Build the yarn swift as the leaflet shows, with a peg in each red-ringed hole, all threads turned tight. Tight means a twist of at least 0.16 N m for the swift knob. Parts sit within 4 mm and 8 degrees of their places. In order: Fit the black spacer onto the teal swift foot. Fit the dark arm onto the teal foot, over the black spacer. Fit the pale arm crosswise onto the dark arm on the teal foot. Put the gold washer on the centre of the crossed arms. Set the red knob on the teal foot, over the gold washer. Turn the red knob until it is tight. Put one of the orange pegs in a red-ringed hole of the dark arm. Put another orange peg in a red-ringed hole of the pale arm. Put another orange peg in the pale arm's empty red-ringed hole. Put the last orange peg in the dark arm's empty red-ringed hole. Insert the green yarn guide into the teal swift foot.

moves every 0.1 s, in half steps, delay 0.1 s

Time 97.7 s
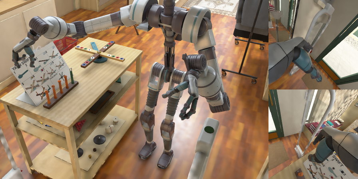C537 R340709583502598483401499483031t521522653i522594654m509554592e400705696 L549700485426557465451490586119t521514652i530370654m506370654e634761562

hold
hold
hold
hold
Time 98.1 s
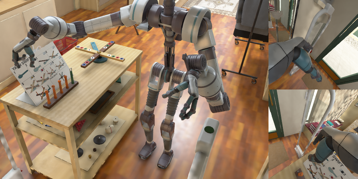C537 R340709583502598483401499483031t521522653i522594654m509554592e400705696 L549700485426557465451490586119t521514652i530370654m506370654e634761562

hold
hold
R488506524497500499500
R475512552494498500500
R459510584489496498500
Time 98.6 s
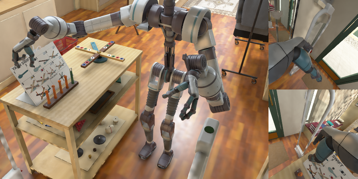C537 R339710585503598482401500483031t521522653i522594654m509554592e400705697 L549700484426557465451489586119t521514652i530370654m506370654e634761562

R448504601484494497500
R445498604484494497500
R451498597484496497500
R459498579486496497500e518438600
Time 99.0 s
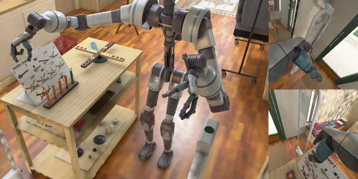C537 R329711604505596473402499479031t521522653i522594654m509554592e402701719 L549700485426557465451490587119t521514652i530370654m506370654e634761562

R467498561489498498500e516432582
R473498553489498500500
R475500548491498499500
R473502548490498497500e515496535
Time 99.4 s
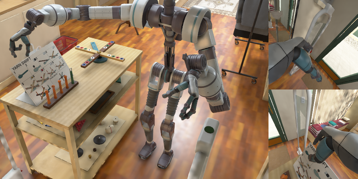C537 R323711617507593465403498477031t521522653i522594654m509554592e406688736 L549700485426557465451489586119t521514652i530370654m506370654e634761562

R469504559489498498500e523560521
R463512573488498496500e528592513
R459514586486498497500e530586512
R455520596482498496500
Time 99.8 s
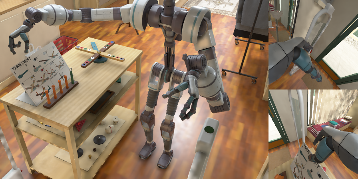C537 R316711629509590457403498476031t521522653i522594654m509554592e410695741 L549700485426557465451489586119t521514652i530370654m506370654e634761562

R454534605482498496500
R454546607481498494500
R456554600479500495500
R462568593479500495500
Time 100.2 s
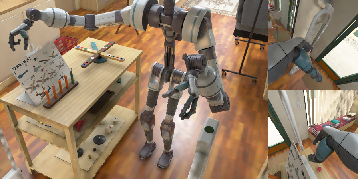C537 R307718649513583445403498474031t521522653i522594654m509554592e417711743 L549700485426557465451489586119t521514652i530370654m506370654e634761562

R468580585482500496500
R473590576483502496500
R478596562483502496500
R486598544486502497500
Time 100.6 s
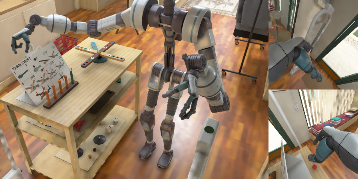C537 R300736667515573433403497475031t521522653i522594654m509554592e423726741 L549700485426557465451489586119t521514652i530370654m506370654e634761562

R493586526491500499500
R496566512
R500542504e505510496
R500520500500500500500e503502501
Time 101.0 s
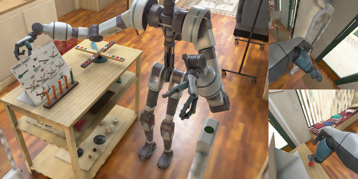C537 R299750671516570430403497475031t521522653i522594654m509554592e426732737 L549700485426557465451490586119t521514652i530370654m506370654e634761562

hold
hold
hold
hold
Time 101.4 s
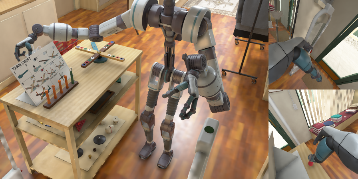C537 R299751671516569430403497475031t521522653i522594654m509554592e426732738 L549700485426557465451490586119t521514652i530370654m506370654e634761562

R506526498497502499500
R509554497493502498500
R513590495488502496500
R512604493483502496500
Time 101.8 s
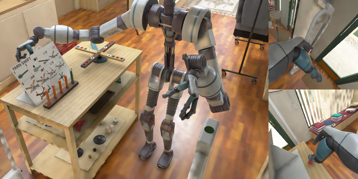C537 R300758670516567428403497476031t521522653i522594654m509554592e427734737 L549700485426557465451489586119t521514652i530370654m506370654e634761562

R515614490482504496500
R517608487483504496500
R515586482488504496500
R511562479493502498500
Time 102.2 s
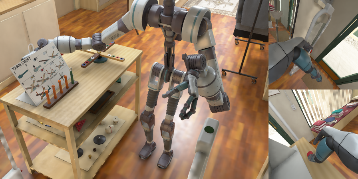C537 R303781667516557419402497479031t521522653i522594654m509554592e432747726 L549700485426557465451490586119t521514652i530370654m506370654e633761562

R508540476496502500500
R507526474
R505514473500500500500
R504512475
